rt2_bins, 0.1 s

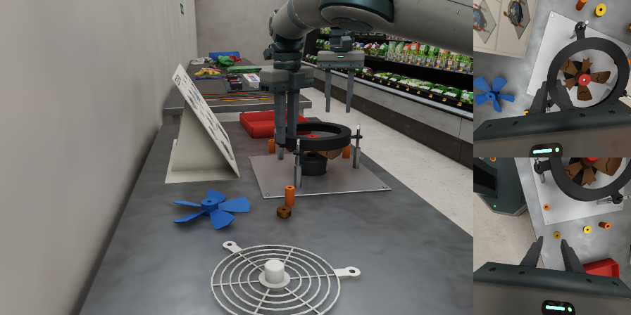R 519 -222 953, 1 0 -100, 100 3 1, 47. L 626 54 933, 0 0 -100, -64 -77 0, 23. Camera 469 959 1189, 29 -90 -32, -96 -29 -3

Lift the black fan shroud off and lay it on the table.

0 128 128 128 128 128 128 162 128 128 140 128 128 128 254
